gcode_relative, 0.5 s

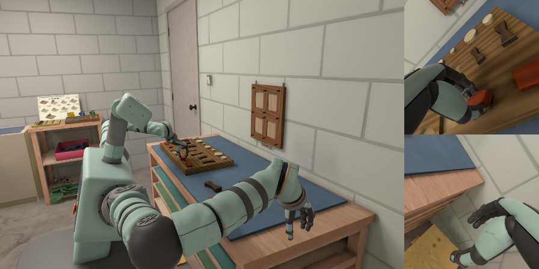R 496 -457 150, 0 -4 -100, 97 26 -1, 50, tips 13 8 104, 17 70 106, 4 71 105. L 482 403 69, 2 0 -100, -97 -25 -2, 16, tips 13 -26 104, 18 -54 105, 4 -55 105. Base. Camera 58 -887 568, 37 89 -27, 92 -40 -3

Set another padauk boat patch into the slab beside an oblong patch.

T1 G91 G1 X0.0 Y0.0 Z0.0 A0.0 B0.0 C0.0 S50.3
T2 G91 G1 X0.8 Y1.5 Z-10.4 A0.0 B0.0 C0.0 S1.5
